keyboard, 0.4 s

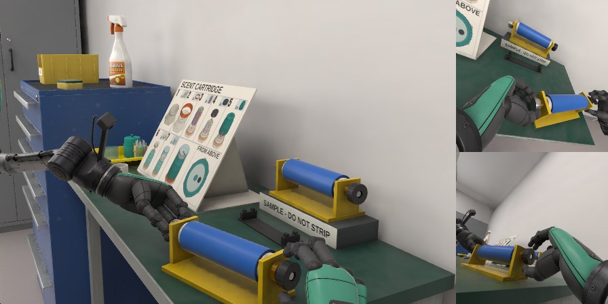R 82 286 574, -28 18 94, 24 -94 25, 43, tips 15 18 124, 23 76 125, 6 76 125, -10 40 66, -21 39 59. L -88 283 754, 56 50 -66, -69 -17 -71, 24, tips 15 -25 124, 21 -64 126, 4 -64 125, -12 -58 122, -27 -60 109. Base. Camera 342, 0 20 98, 100 0 0

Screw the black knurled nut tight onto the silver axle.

R> x10 thumb 0 5 0 index 0 -5 0 middle 0 -5 0 L> x15
